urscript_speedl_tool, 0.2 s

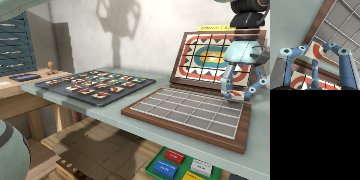R 300 169 474, 1 100 0, -83 1 56, 48, tips 0 -27 145, 30 17 147, -29 17 147. Base. Camera 229, 0 31 95, 100 1 0

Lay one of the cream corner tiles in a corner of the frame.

speedl(in_tool([0.007, -0.003, 0.021, 0.00, 0.00, 0.09]), a=5)
rq_move(196)
set_thumb([0.000, 0.000, 0.000])
set_index([0.000, 0.000, 0.000])
set_middle([0.000, 0.000, 0.000])
set_base([0.000, 0.000, 0.00])
